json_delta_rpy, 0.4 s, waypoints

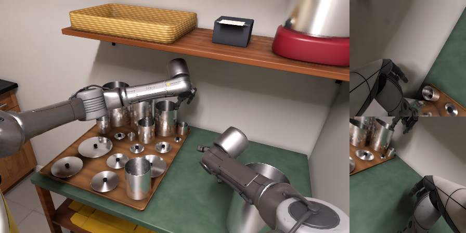R 738 32 105, 1 0 -100, 82 57 1, 57, tips 10 1 134, 16 101 135, 7 47 80, -11 43 71. L 858 362 184, -6 26 -96, -99 -17 2, 43, tips 12 -10 134, 16 -92 135, 7 -47 81, -11 -43 71. Base. Camera 153 -344 733, 58 62 -52, 75 -66 5

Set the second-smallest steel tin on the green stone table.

{"right": {"position": {"x": 0.9, "y": -0.5, "z": -0.7}, "grip": 0.56, "thumb": {"thumb_x": 0.0, "thumb_y": -0.9, "thumb_z": 0.3}, "index": {"index_x": 0.0, "index_y": 0.2, "index_z": 0.0}, "middle": {"middle_x": 0.0, "middle_y": 0.0, "middle_z": 0.1}, "ring": {"ring_x": 0.0, "ring_y": 0.0, "ring_z": 0.6}}, "left": {"position": {"x": 29.7, "y": 13.6, "z": -70.9}, "rotation": {"roll": 3.4, "pitch": 0.0, "yaw": 2.0}, "grip": 0.42, "thumb": {"thumb_x": 0.2, "thumb_y": 0.0, "thumb_z": 0.0}, "middle": {"middle_x": -0.2, "middle_y": 0.0, "middle_z": 0.3}, "ring": {"ring_x": -0.7, "ring_y": 0.0, "ring_z": -0.4}}}
